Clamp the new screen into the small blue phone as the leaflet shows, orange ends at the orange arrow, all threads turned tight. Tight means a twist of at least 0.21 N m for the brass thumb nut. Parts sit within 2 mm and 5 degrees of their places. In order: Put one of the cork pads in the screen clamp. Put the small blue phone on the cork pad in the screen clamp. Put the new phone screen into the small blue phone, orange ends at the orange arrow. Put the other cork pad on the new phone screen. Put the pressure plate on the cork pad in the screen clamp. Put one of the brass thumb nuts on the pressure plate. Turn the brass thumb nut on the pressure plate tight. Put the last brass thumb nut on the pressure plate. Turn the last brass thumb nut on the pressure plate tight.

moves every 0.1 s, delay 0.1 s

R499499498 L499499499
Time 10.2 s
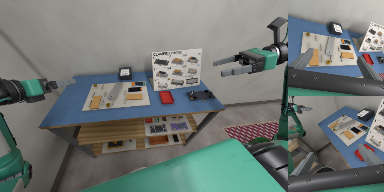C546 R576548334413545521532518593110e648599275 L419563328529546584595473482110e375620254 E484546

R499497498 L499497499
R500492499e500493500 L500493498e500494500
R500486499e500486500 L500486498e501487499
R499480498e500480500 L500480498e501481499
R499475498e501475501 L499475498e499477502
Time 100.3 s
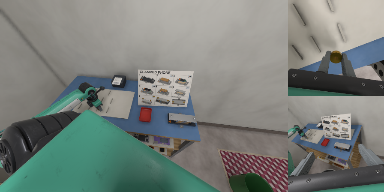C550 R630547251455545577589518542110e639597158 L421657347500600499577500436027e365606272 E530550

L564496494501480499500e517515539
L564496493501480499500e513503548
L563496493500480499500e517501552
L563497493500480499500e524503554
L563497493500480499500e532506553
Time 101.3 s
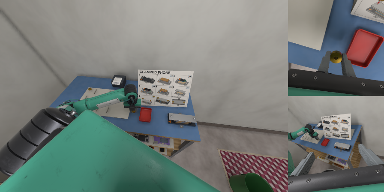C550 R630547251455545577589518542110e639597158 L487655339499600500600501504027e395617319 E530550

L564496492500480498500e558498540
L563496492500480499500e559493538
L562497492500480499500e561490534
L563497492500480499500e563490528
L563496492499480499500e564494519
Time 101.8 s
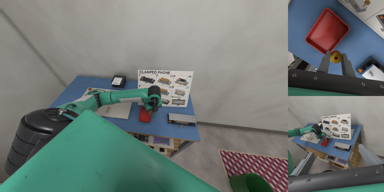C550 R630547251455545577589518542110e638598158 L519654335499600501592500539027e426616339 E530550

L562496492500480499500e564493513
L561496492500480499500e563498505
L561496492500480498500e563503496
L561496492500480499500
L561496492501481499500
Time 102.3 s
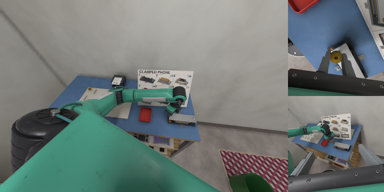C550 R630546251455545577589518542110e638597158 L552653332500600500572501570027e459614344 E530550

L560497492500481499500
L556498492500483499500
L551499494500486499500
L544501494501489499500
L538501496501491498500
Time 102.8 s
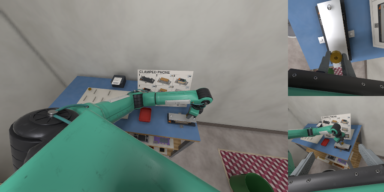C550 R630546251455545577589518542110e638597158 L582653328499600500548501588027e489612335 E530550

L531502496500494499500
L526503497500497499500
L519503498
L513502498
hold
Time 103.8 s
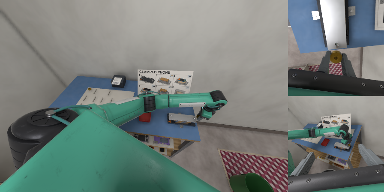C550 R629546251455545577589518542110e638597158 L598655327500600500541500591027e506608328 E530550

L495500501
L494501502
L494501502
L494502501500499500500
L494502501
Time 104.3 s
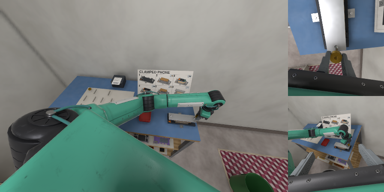C550 R629546251455545577589518542110e638597158 L596656327500600500541500591027e504609328 E530550

L494501501
L495500502
L495500502
L495501501
L496502500
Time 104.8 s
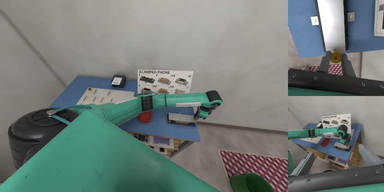C550 R630546251455545577589518542110e638597158 L594657328500600500540500592027e502610329 E530550

L498503500
L500503500
L501503499
L500503499
L499504499
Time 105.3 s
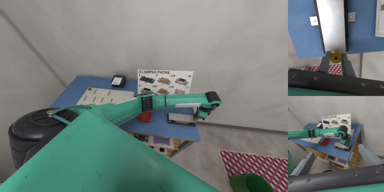C550 R630546251455545577589518542110e638597158 L594659328500600500540500592027e502610329 E530550

L498504500
L498505500
L499505500
L499504499
L499499500
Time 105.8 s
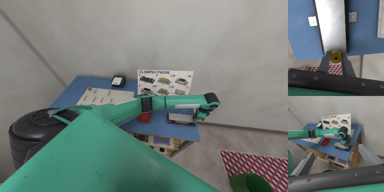C550 R630546251455545577589518542110e638597158 L594662328500600500540500592027e502611328 E530550

L499499499
hold
hold
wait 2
L500499499500522500500
L500499499500544500500
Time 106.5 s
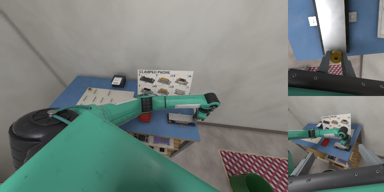C550 R630546251455545577589518542110e638597158 L594661328500600500540500592027e502611328 E530550

L500499499500554501500
L500499500500555501500
L500499500500554501500
L500499500500554501500
L500499500500554501500
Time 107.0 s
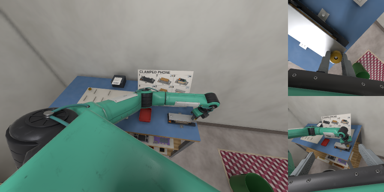C550 R630546251455545577589518542110e638597158 L594662328500600500596500527027e502605334 E530550

L500499500501555501500
L500499500501555501500e504489504
L500499500501554501500
L500499500501554501500
L500499500501554501500
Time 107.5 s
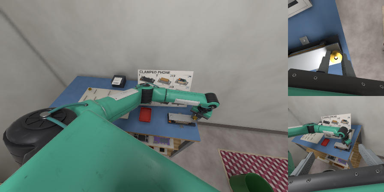C550 R630547251455545577589518542110e638598158 L594662328501600500576499435027e502599337 E530550

L501499500501555502500
L501499500501555502500
L501499500501554501500
L501499500501554500500e502493502
L501499500501555500500
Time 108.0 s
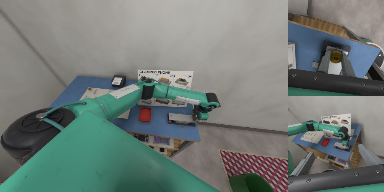C550 R630547251455545577589518542110e638598158 L594662328500600500488499401027e504592340 E530550

L501499499501554501500
L501499499501554501500
L501499499501554501500
L501499499500555501500
L500499499500555501500
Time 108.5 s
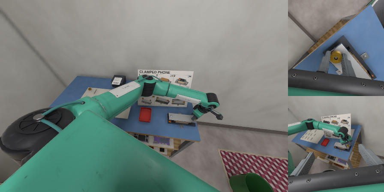C550 R630546251455545577589518542110e638597158 L594662328500600500411500455027e504588341 E530550

L500499499500555501500
L500499499500554501500
L500499499501554502500e505496498
L500499499501555502500
L500498499501555502500
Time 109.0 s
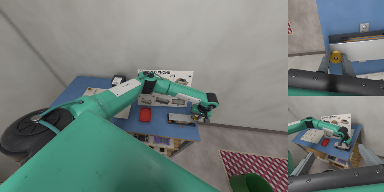C550 R630546251455545577589518542110e638597158 L594662328501600500413501549027e505584342 E530550

L500498499501551501500
L500498500501532501500
L500498500501513501500
hold
hold
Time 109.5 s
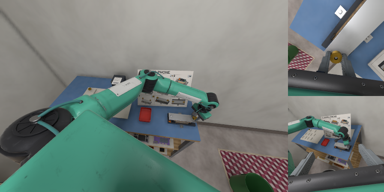C550 R630546251455545577589518542110e638597158 L594662328500600499464501593027e505582343 E530550

L499499500500500500500
hold
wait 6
L499499500500500500513
hold
hold
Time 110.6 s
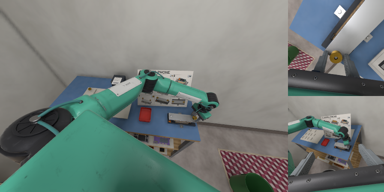C550 R630546251455545577589518542110e638597158 L594662328500600499464501593040e505582343 E530550

L498499499501486500500
L499498499501465499500
L499498499500450499500
L499499500500446499500
L499500500500446499500
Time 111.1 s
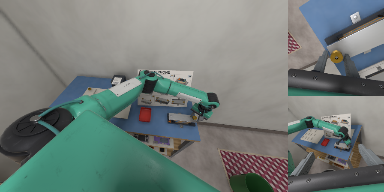C550 R629546251455545577589518542110e638597158 L594661328500600500422500563040e505583342 E530550

L499499499500446498500
L498499499500446498500
L498499500500446499500
L499499500500446499500
L499499499500446499500
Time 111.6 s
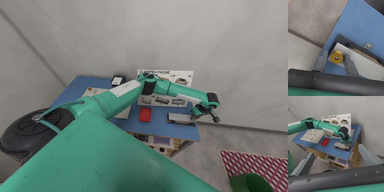C550 R630546251455545577589518542110e638597158 L594662328500600500404500470040e505586342 E530550

L499499499500446498500
L498499499500446498500
L498499500500446499500e499512495
L498499500500446499500
L499499499500446499500
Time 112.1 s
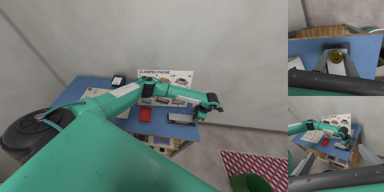C550 R630546251455545577589518542110e638597158 L594661328500600500472500404040e504590340 E530550

L499499499500446499500
L499499500500446499500
L498499499500446499500
L498499499501446499500
L499499499501446499500
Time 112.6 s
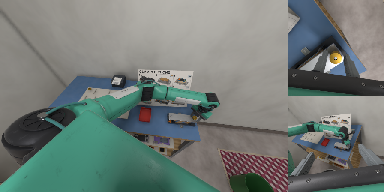C550 R630546251455545577589518542110e638597158 L594661328500600500564500423040e503595338 E530550

L499500499500446499500
L499499500500446498500
L498499500500446499500e500514491
L498499500500446499500
L499499499500446499500
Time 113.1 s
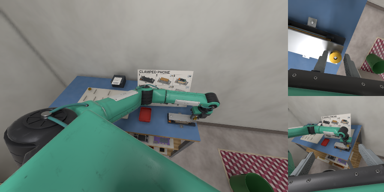C550 R630546251455545577589518542110e638597158 L594661328500600500599500511040e502601335 E530550

L499499500500446499500
L498499500500446499500
L498499500500447499500
L499499499500460499500
L499499499500481500500
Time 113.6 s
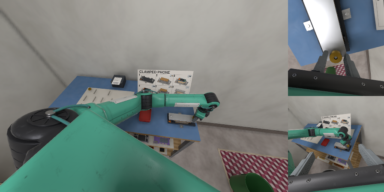C550 R630546251455545577589518542110e638597158 L594662328500600500548500588040e501608331 E530550

hold
L499499499500500500475
hold
hold
L498499500
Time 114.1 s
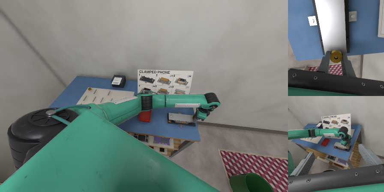C550 R630546251455545577589518542110e638597158 L594662328500600500540500591027e502609330 E530550

hold
L498499500501513500500
L498499500501534500500
L499499500500549501500
L499499500501554501500
L499499501501555501500
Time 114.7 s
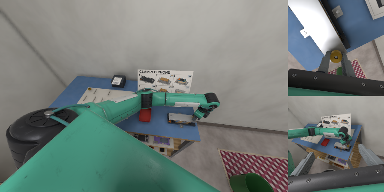C550 R630546251455545577589518542110e638597158 L594662328500600500585500552027e502605334 E530550

L499499501501555501500e503489505
L499499501501554501500
L500499501501554501500
L500499501501554501500
L500499501501554501500
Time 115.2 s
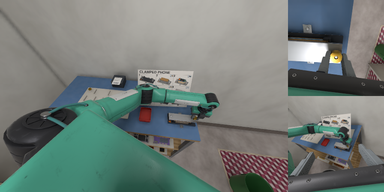C550 R630546251455545577589518542110e638597158 L594662328500600500594499466027e502600336 E530550

L501499501501554501500
L501499501501554501500
L501499501501554501500
L501499501501554501500
L502499500501554501500e505491501
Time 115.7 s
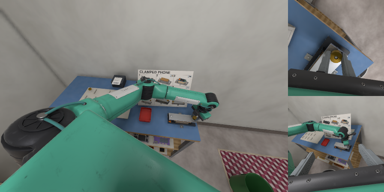C550 R630546251455545577589518542110e638597158 L594662328500600499525499403027e503594340 E530550

L502499500501554501500
L502499500501554500500
L502499499501555500500
L502499499501555500500
L501499499501554500500
